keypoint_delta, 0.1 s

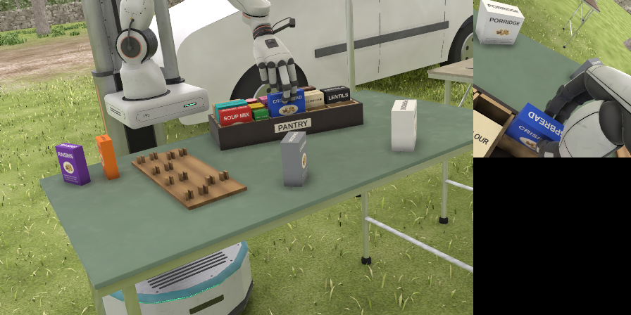R 111 360 1490, 4 100 0, 23 -1 -97, 27, tips 22 42 176, 33 91 178, 9 91 178, -14 61 79, -31 60 72. Base. Camera 491, -4 34 94, 99 12 0

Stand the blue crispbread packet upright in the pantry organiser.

R500522499504499487498500515t500518495i499490497m499491496r500500500l501500500 B500500500
